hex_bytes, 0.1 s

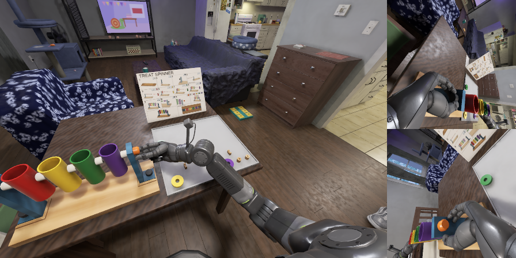R -173 396 303, -93 0 -38, -33 50 80, 37, tips 15 20 125, 24 73 125, 6 72 125, -10 40 66, -21 39 59. L -527 379 162, 93 0 38, 31 -57 -76, 16, tips 15 -32 124, 23 -62 125, 7 -63 125, -10 -43 56, -22 -42 51. Base. Head -21 37. Camera 580, 2 67 75, 100 -4 0

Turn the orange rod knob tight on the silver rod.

8008008008008008009B5800800800800800800800800800800800800800800800800800800800800800FE3800800800800800800800800800800800800800800800800800800800800
